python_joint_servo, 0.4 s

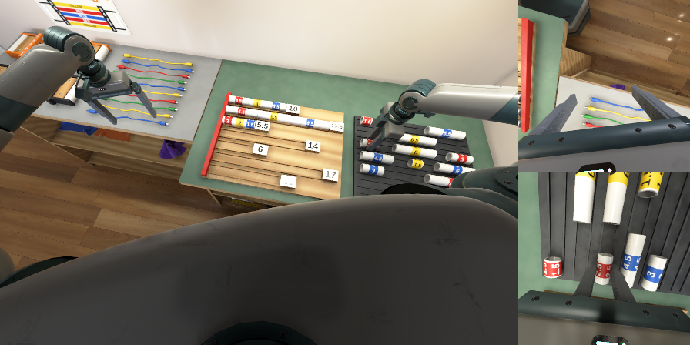R joints 49 79 -85 105 72 -59 -36, 421 -536 834, 0 0 -100, -92 39 0, 32. L joints 62 44 -66 88 70 -92 39, 648 328 947, 0 0 -100, 0 100 0, 128. Torso joints 833. Base. Head -12 68. Camera 111 -13 1533, 37 -8 -93, -21 -98 0
right.servo_j([0.860, 1.378, -1.477, 1.833, 1.251, -1.027, -0.634])
right.gripper.move(0.032)
left.servo_j([1.080, 0.775, -1.158, 1.538, 1.225, -1.610, 0.685])
left.gripper.move(0.128)
torso.move(0.833)
base.move(0.000, 0.000, 0.000)
head.move(-0.210, 1.179)

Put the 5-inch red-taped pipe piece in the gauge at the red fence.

right.servo_j([0.919, 1.398, -1.429, 1.936, 1.270, -1.144, -0.578])
right.gripper.move(0.022)
head.move(-0.207, 1.179)
